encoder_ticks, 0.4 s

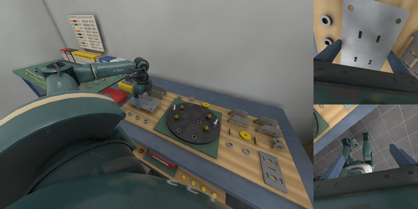R joints 124 46 -74 112 -49 115 -101, 303 -179 344, 0 0 -100, 0 -100 0, 110. L joints 92 92 -94 106 -90 88 -56, 354 488 59, -1 -1 -100, 94 34 -1, 110. Torso joints 354. Base. Head 49 40. Camera 85 65 442, 50 58 -64, 76 -65 0
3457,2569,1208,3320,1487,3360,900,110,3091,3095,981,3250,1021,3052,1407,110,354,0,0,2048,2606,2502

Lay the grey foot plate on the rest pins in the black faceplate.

3456,2571,1209,3321,1486,3359,898,110,3123,3025,1043,3270,1057,3148,1500,100,354,0,0,2048,2606,2502
